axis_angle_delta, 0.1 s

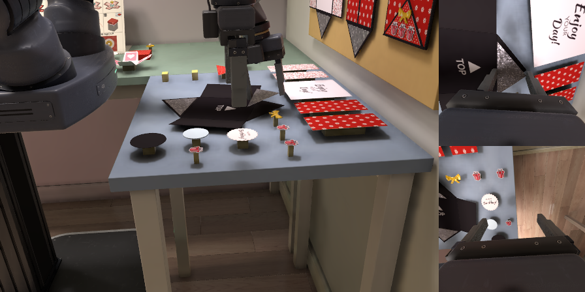R 450 -344 141, 0 0 -100, 0 -100 0, 110. L 542 -81 46, 18 -5 -98, 94 -29 18, 63. Camera 399 -920 313, 3 90 -43, 100 -6 -4

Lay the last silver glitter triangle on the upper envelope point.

right rotation: -0.71 -0.70 0.06 0.1
left position: 0.1 0.0 -0.6; gripper: 5.9
